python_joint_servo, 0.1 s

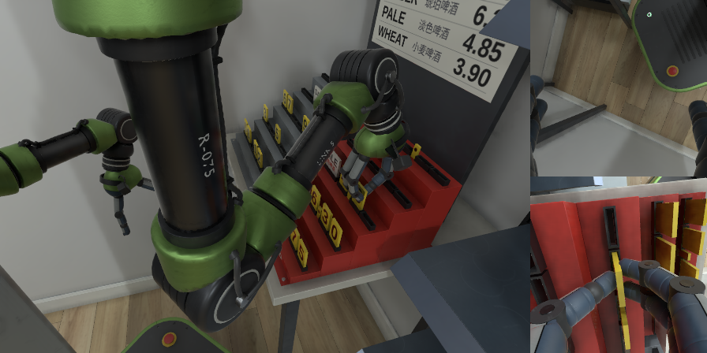R joints 9 -7 129 -18 -93 -153, 415 -300 155, -9 6 -99, -74 66 10, 0, tips 0 -9 145, 12 8 146, -12 8 146. L joints 3 -29 114 2 -110 -40, 241 164 -27, 14 -44 -89, -83 43 -35, 126, tips 0 75 145, 12 -74 147, -12 -74 147. Torso joints 669. Base. Camera -70 -391 549, 65 43 -62, 55 -83 1
right.servo_j([0.149, -0.115, 2.249, -0.322, -1.621, -2.669])
right.gripper.move(0.000)
right.move_thumb(0.000, -0.009, 0.145)
right.move_index(0.012, 0.008, 0.146)
right.move_middle(-0.012, 0.008, 0.146)
left.servo_j([0.059, -0.508, 1.985, 0.036, -1.922, -0.702])
left.gripper.move(0.126)
left.move_thumb(0.000, 0.075, 0.145)
left.move_index(0.012, -0.074, 0.147)
left.move_middle(-0.012, -0.074, 0.147)
torso.move(0.669)
base.move(0.000, 0.000, 0.000)

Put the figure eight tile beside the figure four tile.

right.servo_j([0.149, -0.119, 2.245, -0.322, -1.615, -2.666])
right.move_thumb(0.000, 0.004, 0.139)
right.move_index(0.012, -0.005, 0.141)
right.move_middle(-0.012, -0.004, 0.141)
left.servo_j([0.058, -0.508, 1.985, 0.036, -1.922, -0.701])
